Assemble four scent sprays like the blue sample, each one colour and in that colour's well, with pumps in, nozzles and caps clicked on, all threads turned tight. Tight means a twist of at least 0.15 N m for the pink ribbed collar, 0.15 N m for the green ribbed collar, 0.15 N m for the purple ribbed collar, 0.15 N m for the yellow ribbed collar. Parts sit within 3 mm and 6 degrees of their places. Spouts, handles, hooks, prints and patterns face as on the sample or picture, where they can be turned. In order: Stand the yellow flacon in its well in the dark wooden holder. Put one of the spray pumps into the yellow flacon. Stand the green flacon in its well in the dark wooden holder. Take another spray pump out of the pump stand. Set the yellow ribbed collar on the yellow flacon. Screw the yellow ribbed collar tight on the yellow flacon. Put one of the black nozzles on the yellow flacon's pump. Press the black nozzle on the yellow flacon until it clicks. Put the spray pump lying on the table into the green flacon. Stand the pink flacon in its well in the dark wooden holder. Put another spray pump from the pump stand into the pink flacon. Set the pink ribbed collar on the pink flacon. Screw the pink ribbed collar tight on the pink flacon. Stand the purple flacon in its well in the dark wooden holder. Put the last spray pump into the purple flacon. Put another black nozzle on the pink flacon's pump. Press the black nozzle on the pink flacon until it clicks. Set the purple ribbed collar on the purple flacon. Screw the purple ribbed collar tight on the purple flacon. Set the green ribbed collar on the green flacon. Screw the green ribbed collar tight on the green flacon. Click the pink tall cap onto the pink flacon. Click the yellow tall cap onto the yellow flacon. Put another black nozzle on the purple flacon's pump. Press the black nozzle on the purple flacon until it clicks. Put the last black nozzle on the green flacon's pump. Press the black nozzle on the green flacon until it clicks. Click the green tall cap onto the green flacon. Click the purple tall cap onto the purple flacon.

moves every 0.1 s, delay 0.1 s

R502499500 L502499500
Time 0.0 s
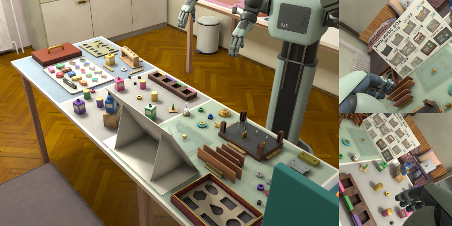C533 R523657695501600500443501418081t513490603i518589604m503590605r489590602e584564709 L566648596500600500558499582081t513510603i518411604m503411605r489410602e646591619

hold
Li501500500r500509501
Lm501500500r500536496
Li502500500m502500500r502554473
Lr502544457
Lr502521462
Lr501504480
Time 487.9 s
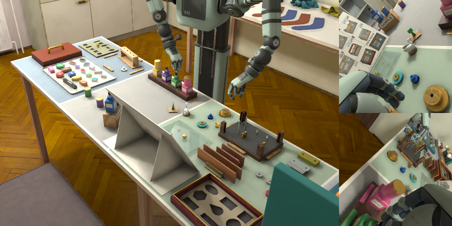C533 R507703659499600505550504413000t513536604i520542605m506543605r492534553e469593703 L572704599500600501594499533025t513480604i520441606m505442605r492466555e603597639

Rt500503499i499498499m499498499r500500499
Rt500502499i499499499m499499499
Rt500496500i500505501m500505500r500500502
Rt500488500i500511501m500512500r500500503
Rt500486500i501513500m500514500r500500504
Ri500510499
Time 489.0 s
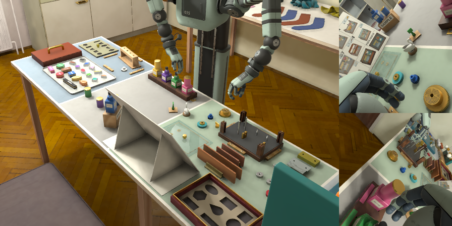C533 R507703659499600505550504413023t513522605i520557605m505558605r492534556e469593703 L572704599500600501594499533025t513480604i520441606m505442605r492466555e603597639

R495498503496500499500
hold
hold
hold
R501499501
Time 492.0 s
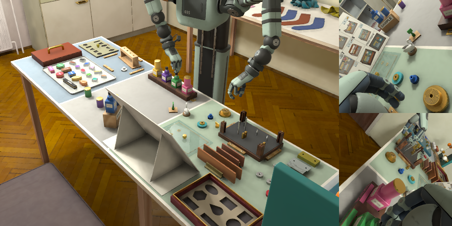C533 R507704660501600500550499413000t513536604i520541605m505538603r492535548e466596703 L572704600500600501594500533025t513480604i520441606m505442605r492466555e603597638

Rr500501499
R498516500
hold
hold
hold
R497511500
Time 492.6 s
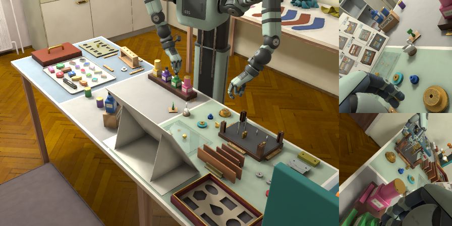C533 R507705660501600500550499413000t513536604i520541605m505537603r492536547e467596703 L572704600500600501595500533025t513480604i520441606m505442605r492466555e603597638

R497506500
R498499500
R498494501m500498499
R499494502t501507497i499499499m500503500r500499502
Rt500493500i501508500m501513501r500499504
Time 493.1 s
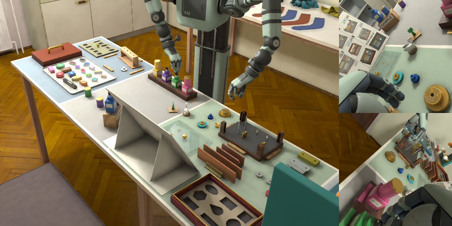C533 R506703659501600501550500413000t513539604i520543605m505538603r492536547e467594704 L572705599500600501594499533025t513480604i520441606m505442605r492466555e603597639

Rt499483501i500513500m501518502r500497506
Rt499482501i500512500m501517502r500498506
R500499501t499487501r500499505
hold
hold
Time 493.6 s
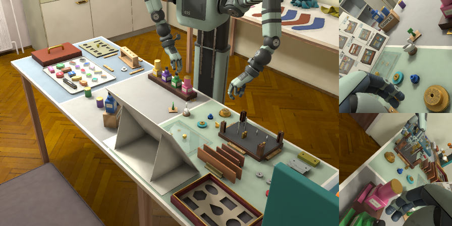C533 R507702659501600501550500413022t513522604i520557605m506557605r492533555e467593704 L572704599500600501594499533025t513480604i520441606m505442605r492466555e603597639

hold
hold
hold
R499500501498500497500
R498500502495501493500
R496501504493501489500
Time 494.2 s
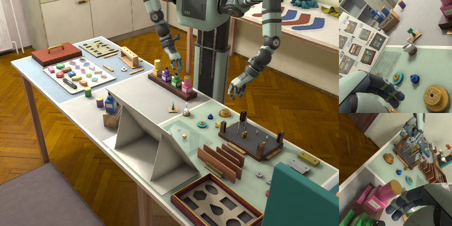C533 R507702659504600499550497413024t513521605i520557606m506558605r492534556e465594705 L572704599500600501594500533025t513480604i520441606m505442605r492466555e603597639

R496502505492500486500
R497504504491499486500
R498506503492499489500
R500508501495500493500
R502508500
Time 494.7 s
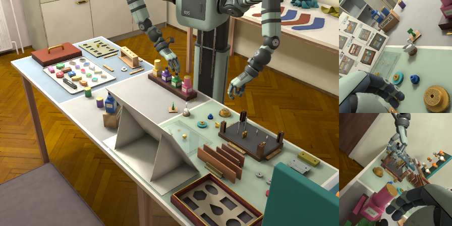C533 R506705660526595485547474416024t513521605i520557606m506558605r492534556e448607708 L572704600500600501595499533025t513480604i520441606m505442605r492466555e603597639

R502505500
hold
hold
Rt500503500i500497500m500499500
Rt500506500i500494500m500496500
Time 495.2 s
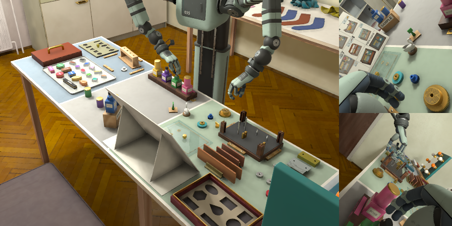C533 R507707660527595484546473416024t513521605i520557606m506558605r492534556e447611708 L572704599500600501594499533025t513480604i520441606m505442605r492466555e603597639

hold
Rt500505500i500494500m500496500
Rt500505500i500494500m500495500
Rt500505500i500494500
Rt500500499i499496500m500495501
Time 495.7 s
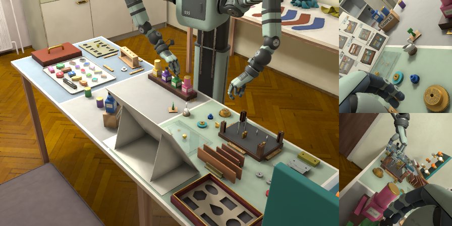C533 R507706660527595484546473416010t513528605i521549606m506552605r492534556e447611708 L572704599500600501595499533025t513480604i520441606m505442605r492466555e603597639

Rt500503499i499497499m499499500
Rt501508497i499496498m499498498r500500498
Rt501509498
Rt501509498m500498499r500500497
Ri499496499
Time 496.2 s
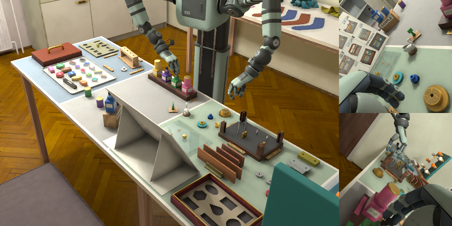C533 R507707660527595484546473416008t513529604i521547606m505551605r492534554e447611708 L572704599500600501594499533025t513480604i520441606m505442605r492466555e603597639

Rt501507498m500497499r500500498
Rr500500498
hold
R500499502
R500497502i499495498r500501498
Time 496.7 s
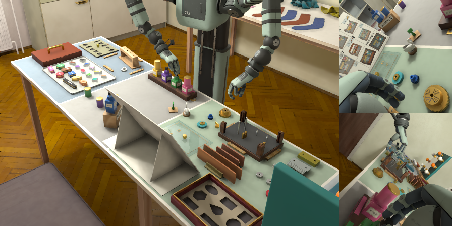C533 R507707660527595484546473416008t512529604i521548606m505551605r492534551e447611708 L572704599500600501594499533025t513480604i520441606m505442605r492466555e603597639

hold
R500497501
hold
hold
hold
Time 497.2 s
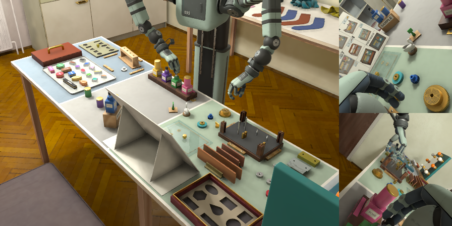C533 R507705660527595484546473416007t513529604i521547605m505551605r492535549e447610708 L572704599500600501594499533025t513480604i520441606m505442605r492466555e603597639

R499498501
R499496501
R500495502
R500495502
R500496501
hold
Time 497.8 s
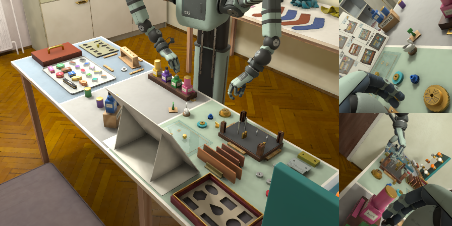C533 R506704660527595484546473416007t513529604i521547605m505551605r492535549e447609709 L572704599500600501594499533025t513480604i520441606m505442605r492466555e603597639

hold
hold
R500499501501500502500
R501499501503500504500
R502499501505499507500
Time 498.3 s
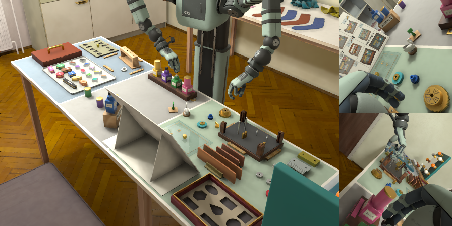C533 R506703660525596485547475415007t513529604i521547605m505551605r492535549e448608709 L572704599500600501594499533025t513480604i520441606m505442605r492466555e603597639

R503498501507499509500
R503498501508499510500
R503498501508498510500
R502498501505499508500
R500498501503500506500
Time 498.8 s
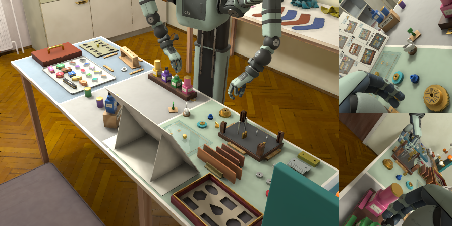C533 R508703660509600499551494414007t513529604i521547605m505551605r492535549e461597705 L572704599500600501594499533025t513480604i520441606m505442605r492466555e603597639

Rt500507498i499497499r500501500
hold
hold
R500500501t500508497i499496498m500495498
R500501501499501499500t501510497i498495498r500500499
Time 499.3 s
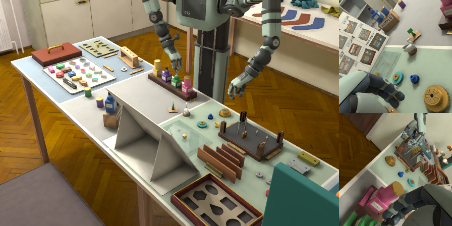C533 R507703660505600501551498414007t512529604i521547605m505551605r492535549e465595705 L572704599500600501595499533025t513480604i520441606m505442605r492466555e603597639

R500503502498502499500r500501498
R500505502
R500507502499501500500m500494498
R500507501
R500505501
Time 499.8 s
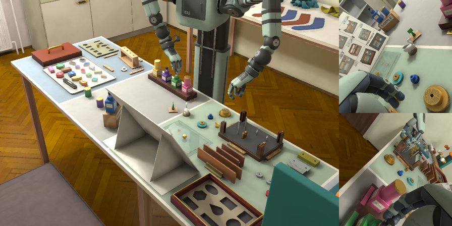C533 R507705660506600499549496413007t512529604i520547605m505551605r492536547e464597703 L572704599500600501594499533025t513480604i520441606m505442605r492466555e603597639

R500503502
hold
hold
R500500501
Rt501508498i500497499m500496498
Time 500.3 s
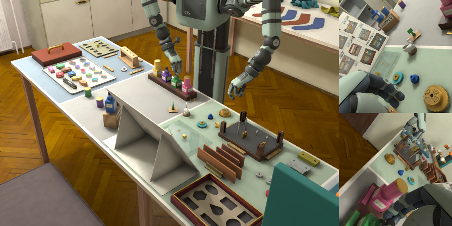C533 R508706660506600498549496413007t512529604i520546605m505550605r492536547e464598703 L572704600500600501594499533025t513480604i520441606m505442605r492466555e603597639

Rt500503500i500499500m500499500
Rt500499500i500501500m500501500
hold
Ri500501500m500501500
Rt500499500i500502500m500501500
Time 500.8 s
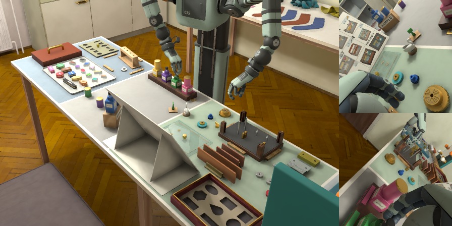C533 R508706660506600498549496413010t511527605i520547605m505552605r492536547e464598703 L572704599500600501594499533025t513480604i520441606m505442605r492466555e603597639

Rt500497500i500504500m500503500
Rt501493500i500510500m500508500r500499502
Rt501494500i500508500m500506500r500499504
Rt501497500m500503500r500499504
Rm500499500r500499505
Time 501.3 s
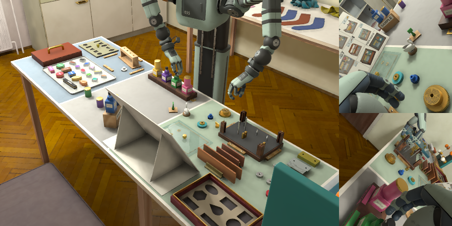C533 R508707660506600498549496413023t512521605i520556605m505559605r492535550e464598702 L572704599500600501594499533025t513480604i520441606m505442605r492466555e603597639

Rr500499504
R500498501r500499504
R499496501501500501500
R498493500501500503500
R497491500501500504500
